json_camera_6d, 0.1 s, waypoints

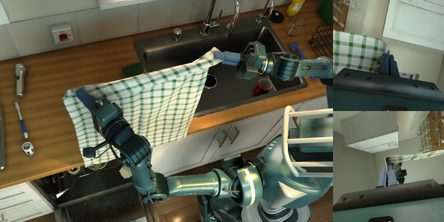R 145 -155 916, -98 -14 -14, -19 47 86, 2. L -221 -42 842, -70 -65 29, 9 -49 -87, 2. Camera 2241, 9 -48 -87
{"right": {"position": [0.145, -0.155, 0.916], "rotation": [0.057, -0.873, 0.485, -0.187, 0.468, 0.864], "gripper": 0.002}, "left": {"position": [-0.221, -0.042, 0.842], "rotation": [-0.710, 0.579, -0.400, 0.091, -0.489, -0.868], "gripper": 0.002}}

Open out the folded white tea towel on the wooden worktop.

{"right": {"position": [0.145, -0.154, 0.915], "rotation": [0.067, -0.872, 0.485, -0.188, 0.466, 0.865], "gripper": 0.000}, "left": {"position": [-0.221, -0.042, 0.842], "rotation": [-0.709, 0.578, -0.404, 0.090, -0.494, -0.865], "gripper": 0.000}}
